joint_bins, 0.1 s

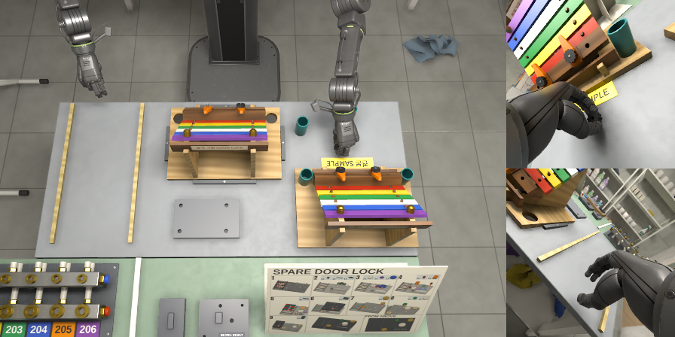R joints -17 72 -2 115 49 -39 23, 449 -374 91, 10 0 -100, 98 20 10, 30, tips 13 18 104, 20 61 105, 5 61 106, -8 34 56, -18 33 50. L joints 33 35 -29 72 25 -58 33, 620 346 22, 1 -1 -100, -96 -26 0, 17, tips 13 -24 104, 20 -52 105, 5 -54 105, -9 -35 47, -18 -35 43. Torso joints 762. Base. Camera 1126 77 1246, -34 1 -94, 1 100 0

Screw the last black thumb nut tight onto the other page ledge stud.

128 128 128 128 128 128 128 96 128 128 128 128 128 128 128 128 128 128 128 128 128 128 128 125 131 129 143 128 122 130 5 128 128 128 128 128 128 128 128 128 128 128 128 128 128 128 128 128 128 128
